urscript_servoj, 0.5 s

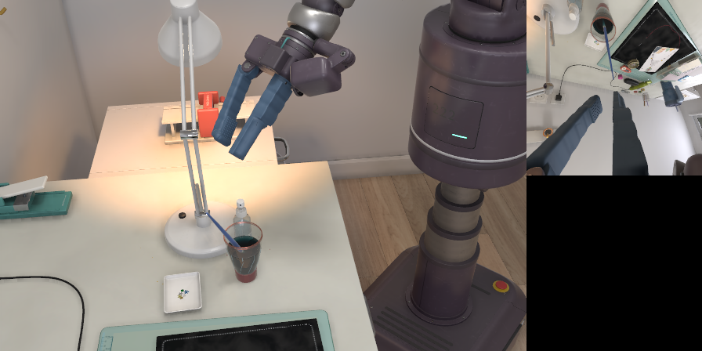R joints 14 9 3 32 -14 -8 -3, 670 -129 313, 75 -7 -66, 4 100 -5, 27. Torso joints 264. Camera 1233 450 863, -59 -54 -60, -66 75 -4
servoj([0.2529, 0.1642, 0.0536, 0.5541, -0.2462, -0.1358, -0.0582])
rq_move(196)
set_torso([0.264])

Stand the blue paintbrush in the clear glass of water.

servoj([0.2529, 0.1618, 0.0562, 0.5534, -0.2513, -0.1312, -0.0582])
